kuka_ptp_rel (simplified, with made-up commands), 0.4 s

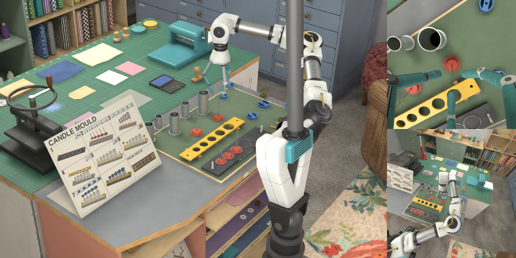R joints 125 56 -108 84 -75 97 -4, 578 -320 1005, 0 0 -100, -87 -50 0, 41, tips 0 -27 199, 23 13 200, -23 13 200. Torso joints 255. Base. Camera -770 1438 2275, 54 -64 -55, -76 -65 1

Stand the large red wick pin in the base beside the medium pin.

PTP_REL {A1 -3.55, A2 1.34, A3 -0.63, A4 2.25, A5 -1.90, A6 -4.05, A7 0.66}
GRIP(15.9)
SET_thumb({thumb_x 0.0, thumb_y 12.5, thumb_z 0.0})
SET_index({index_x -12.6, index_y -6.9, index_z 0.1})
SET_middle({middle_x 11.2, middle_y -6.8, middle_z 0.0})
